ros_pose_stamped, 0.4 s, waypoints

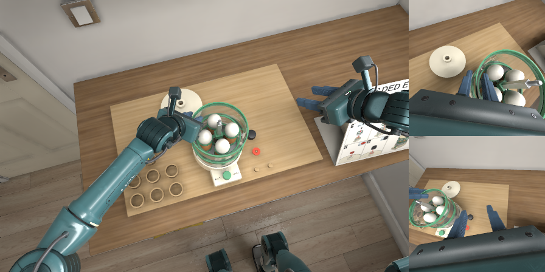R 518 -198 1158, 67 26 -70, 37 -93 0, 44. L 591 91 1059, 44 -49 -76, -71 -70 5, 22. Base. Camera 293 134 1682, 35 -8 -93, -28 -96 -2
right_pose: {position: {x: 0.5175, y: -0.1980, z: 1.1577}, orientation: {x: -0.905, y: -0.172, z: -0.383, w: 0.073}}
right_gripper: {position: 0.0442}
left_pose: {position: {x: 0.5908, y: 0.0907, z: 1.0595}, orientation: {x: 0.868, y: -0.352, z: 0.314, w: 0.154}}
left_gripper: {position: 0.0225}
base: {forward: 0.0000, left: 0.0000, turn_left: 0.000}

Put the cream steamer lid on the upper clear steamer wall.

right_pose: {position: {x: 0.5184, y: -0.1976, z: 1.1575}, orientation: {x: -0.905, y: -0.172, z: -0.383, w: 0.073}}
left_pose: {position: {x: 0.6128, y: 0.0947, z: 1.0995}, orientation: {x: 0.869, y: -0.352, z: 0.312, w: 0.154}}
left_gripper: {position: 0.0545}
base: {forward: 0.0003, left: -0.0003, turn_left: 0.000}
